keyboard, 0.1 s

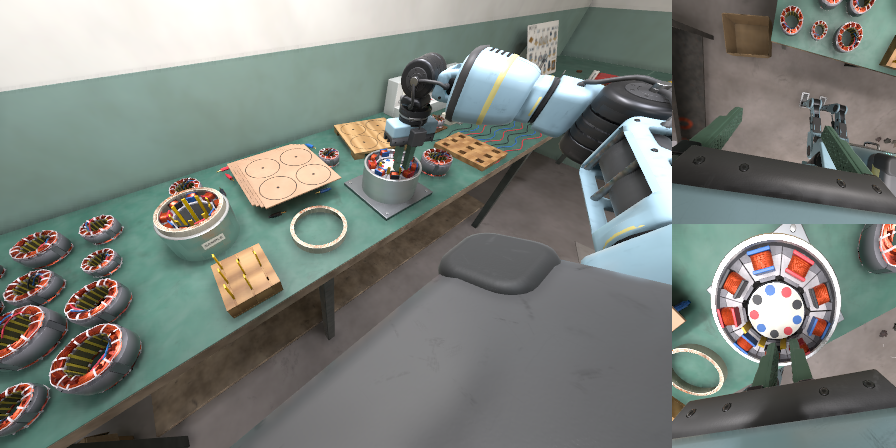R 177 345 525, 0 100 0, 96 0 26, 17. L -438 31 -211, 0 100 0, 81 0 59, 110. Base. Head -36 48. Camera 465, 0 74 67, 100 0 0

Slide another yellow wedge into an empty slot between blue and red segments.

R> a3 r10 s2 q1 z6
